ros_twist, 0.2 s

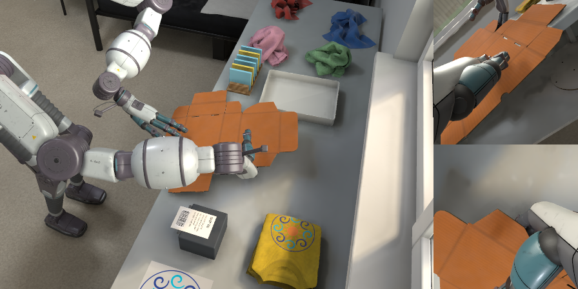R 898 8 820, -14 96 -26, 28 -21 -94, 90, tips 22 3 153, 30 113 155, 6 113 154. L 520 56 708, 26 8 -96, -96 4 -26, 35, tips 73 -128 92, 38 -178 119, 6 -189 127. Base. Camera 1067 -850 1830, -21 63 -75, 95 32 0

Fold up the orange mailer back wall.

right_twist: {linear: {x: -0.001, y: 0.003, z: 0.002}, angular: {x: 0.00, y: 0.00, z: 0.00}}
right_gripper: {position: 0.090}
right_thumb: {thumb_x: 0.000, thumb_y: 0.000, thumb_z: 0.000}
right_index: {index_x: 0.000, index_y: 0.000, index_z: 0.000}
right_middle: {middle_x: 0.000, middle_y: 0.000, middle_z: 0.000}
left_twist: {linear: {x: 0.195, y: 0.058, z: 0.013}, angular: {x: 0.02, y: 0.01, z: -0.61}}
left_gripper: {position: 0.035}
left_thumb: {thumb_x: 0.000, thumb_y: 0.000, thumb_z: 0.000}
left_index: {index_x: 0.000, index_y: 0.000, index_z: 0.000}
left_middle: {middle_x: 0.000, middle_y: 0.000, middle_z: 0.000}
cmd_vel: {linear: {x: 0.000, y: 0.000}, angular: {z: 0.00}}
